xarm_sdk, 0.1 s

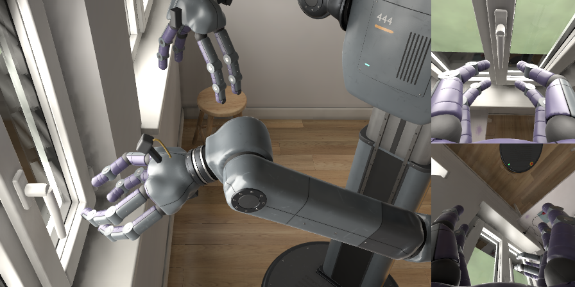R 468 -259 1416, 0 0 -100, 0 100 0, 151, tips 22 -87 176, 22 87 176, -22 87 176, -22 -87 176. L 774 -168 1333, 62 -62 -47, -71 -71 0, 52, tips 22 36 176, 22 -35 176, -22 -35 176, -22 35 176. Camera 981 312 1889, -53 -54 -65, -71 70 0
right.set_servo_cartesian([468.3, -259.0, 1415.5, 180.0, 0.1, 180.0])
right.set_gripper_position(850)
right.move_thumb(22.1, -87.4, 176.0)
right.move_index(22.1, 87.2, 176.1)
right.move_middle(-22.1, 87.2, 176.1)
right.move_ring(-22.1, -87.2, 176.1)
left.set_servo_cartesian([773.9, -168.1, 1333.2, 179.9, -62.0, -44.8])
left.set_gripper_position(290)
left.move_thumb(22.1, 35.6, 175.9)
left.move_index(22.1, -35.2, 175.8)
left.move_middle(-22.1, -35.2, 175.8)
left.move_ring(-22.1, 35.2, 175.8)

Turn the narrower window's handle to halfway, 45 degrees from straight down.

right.set_servo_cartesian([468.4, -259.3, 1415.4, 180.0, 0.1, 180.0])
left.set_servo_cartesian([779.7, -173.2, 1329.5, 179.9, -62.0, -44.9])
left.set_gripper_position(237)
left.move_thumb(22.1, 30.6, 175.9)
left.move_index(22.1, -30.2, 175.8)
left.move_middle(-22.1, -30.2, 175.8)
left.move_ring(-22.1, 30.2, 175.8)
